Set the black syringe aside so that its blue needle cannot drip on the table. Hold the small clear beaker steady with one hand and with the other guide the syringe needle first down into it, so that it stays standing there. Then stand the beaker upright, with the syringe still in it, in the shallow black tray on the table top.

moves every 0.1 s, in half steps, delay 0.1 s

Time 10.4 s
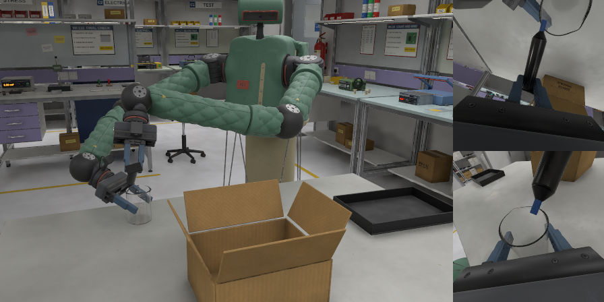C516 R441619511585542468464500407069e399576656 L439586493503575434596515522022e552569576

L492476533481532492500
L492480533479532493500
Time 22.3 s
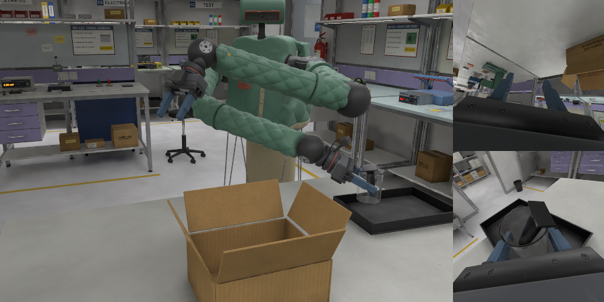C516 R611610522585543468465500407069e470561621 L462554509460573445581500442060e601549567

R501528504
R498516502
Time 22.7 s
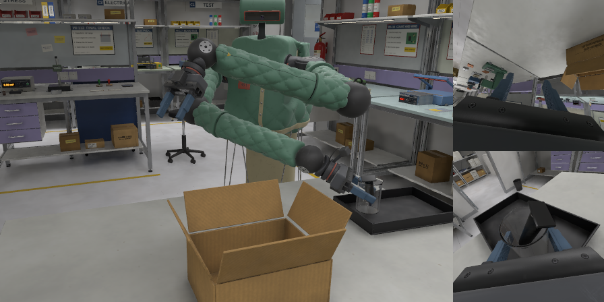C516 R611617522585543468464500407069e471567622 L462554509460573445581500441060e601549567

hold
hold
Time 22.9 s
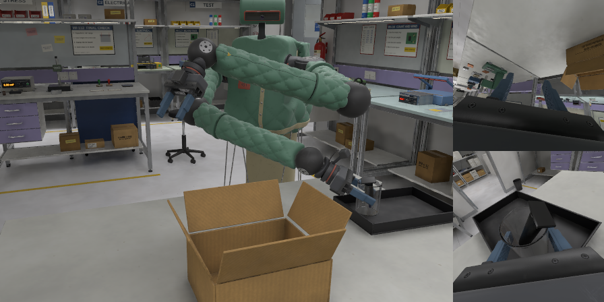C516 R611618522585543468464500407069e471567622 L462554509460573445581500442060e601549567

R498496502498500500526
hold
hold
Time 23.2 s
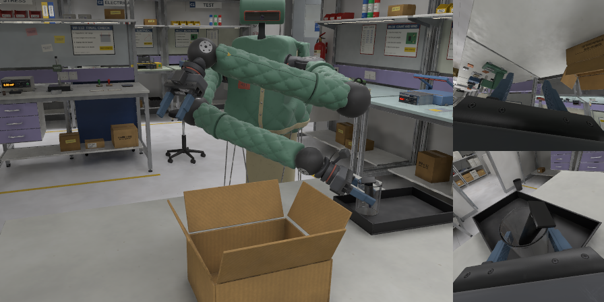C516 R611618522585542468465500407069e471568622 L462554509460573445581500442060e601549567

hold
R501494504
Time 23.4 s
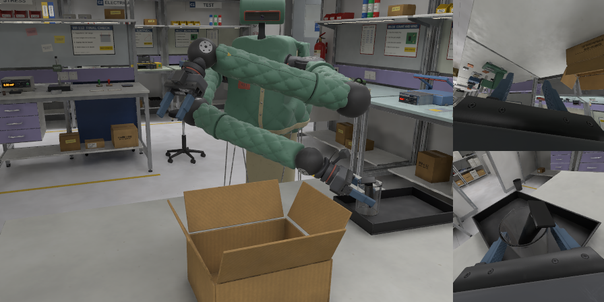C516 R611618522585542468464499407095e471568622 L462554509460573445581500442060e601549567

hold
R493490507e506508501
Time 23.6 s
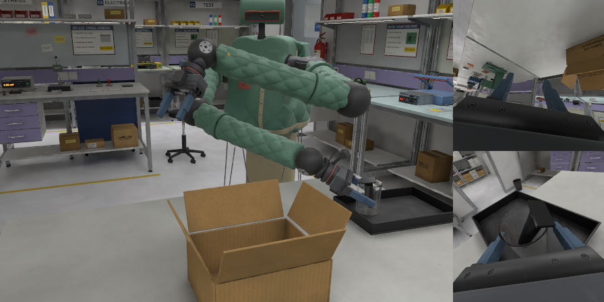C516 R611618522585542468464499407095e471568622 L462554509460573445581500441060e601549567

R479482511e490500501
R464470515e472494502
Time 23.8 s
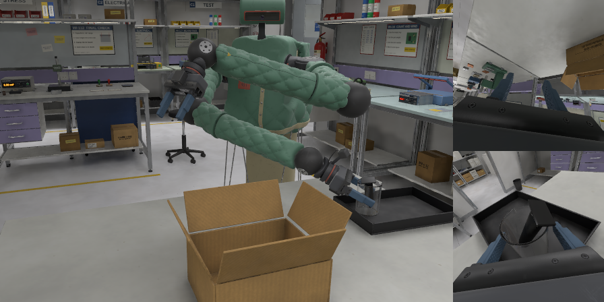C516 R610618523585542467464499407095e471567622 L462554509460573445581500441060e601549567

R453460522e456490504
R443448524
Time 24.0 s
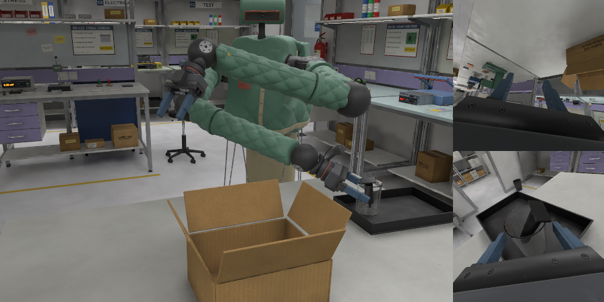C516 R606615524584542467464499407095e466563622 L462554509460573445581500441060e601548567

R439436526
R441432526
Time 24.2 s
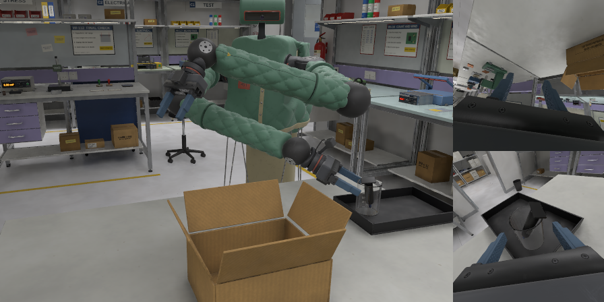C516 R600610526584542467464499407095e459558622 L461554509460573445581500441060e601549567

R445434525
R456446522
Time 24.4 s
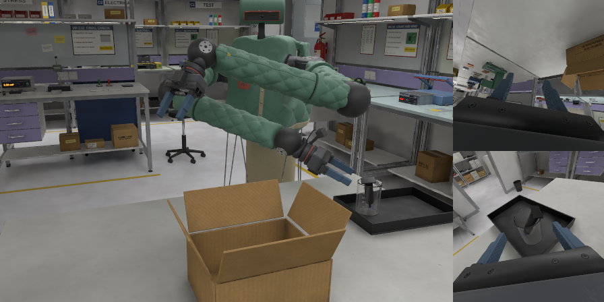C516 R593603529584542467464499407095e451552623 L462554509460573445581500442060e601549567

R464458515
R479474511
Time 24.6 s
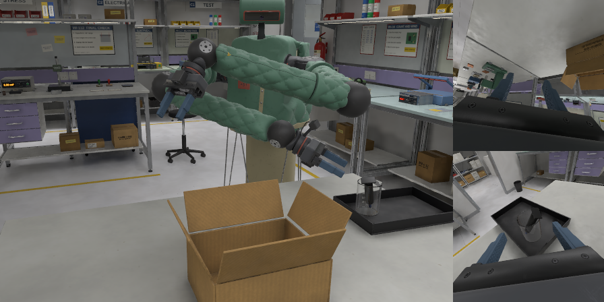C516 R589598531584542467464499407095e446546625 L462554509460573445581500441060e601549567

R491488507
hold
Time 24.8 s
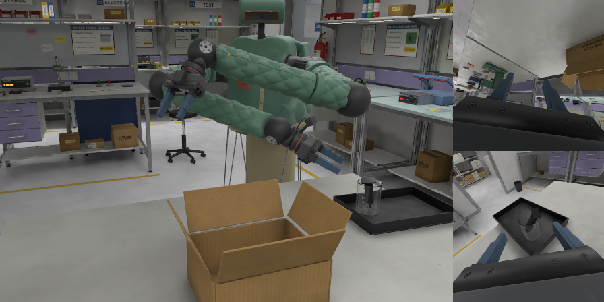C516 R587596531584542467464499407095e443545626 L462554509460573445581500441060e601549567

hold
hold
hold
